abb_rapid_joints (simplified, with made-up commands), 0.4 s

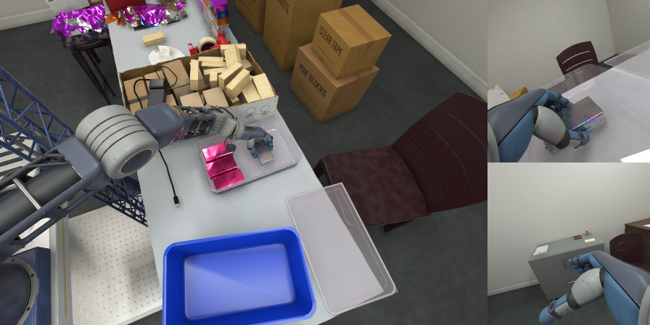R joints -4 4 17 136 -1 -26 73, 647 72 415, 39 78 -49, 89 -46 -3, 81, tips 13 -10 103, 18 89 104, 3 90 105, -11 90 102. L joints 112 83 -16 57 -77 -47 89, -12 800 23, 43 20 -88, 9 -98 -18, 45, tips 13 -10 105, 18 -67 105, 3 -67 105, -10 -68 102. Torso joints 573. Camera 339 593 718, -43 17 -89, 37 93 0
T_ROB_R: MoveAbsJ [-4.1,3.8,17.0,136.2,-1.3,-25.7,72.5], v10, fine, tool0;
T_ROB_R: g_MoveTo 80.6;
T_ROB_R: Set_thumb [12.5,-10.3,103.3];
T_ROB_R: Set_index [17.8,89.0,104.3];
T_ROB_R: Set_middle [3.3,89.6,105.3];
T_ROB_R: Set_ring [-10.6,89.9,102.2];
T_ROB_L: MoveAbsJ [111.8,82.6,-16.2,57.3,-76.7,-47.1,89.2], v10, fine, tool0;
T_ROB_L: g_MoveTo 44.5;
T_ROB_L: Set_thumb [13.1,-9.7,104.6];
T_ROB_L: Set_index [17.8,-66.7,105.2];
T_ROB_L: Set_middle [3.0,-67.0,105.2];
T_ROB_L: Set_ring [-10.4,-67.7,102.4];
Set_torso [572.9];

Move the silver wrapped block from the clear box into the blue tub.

T_ROB_L: MoveAbsJ [111.2,79.6,-16.4,60.8,-76.5,-47.4,88.6], v40, fine, tool0;
T_ROB_L: g_MoveTo 29.5;
T_ROB_L: Set_thumb [13.2,-24.3,102.7];
T_ROB_L: Set_index [17.6,-57.4,104.1];
T_ROB_L: Set_middle [3.1,-61.7,104.2];
T_ROB_L: Set_ring [-10.3,-66.1,102.3];
